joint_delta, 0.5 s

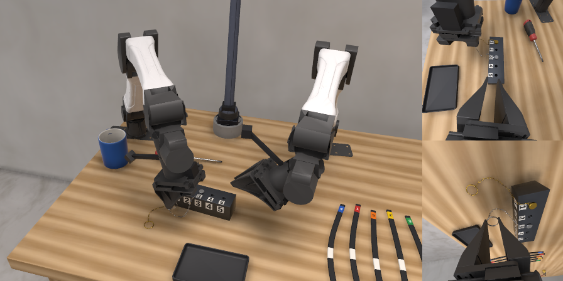R joints 28 33 74 64 80 -46, 435 -101 66, 6 22 -97, -97 25 0, 23. L joints 15 30 83 67 46 82, 406 54 127, -17 -67 -72, -93 35 -10, 20. Camera 1084 75 700, -82 -10 -56, -13 99 1

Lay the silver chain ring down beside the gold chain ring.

R523578487484549515496
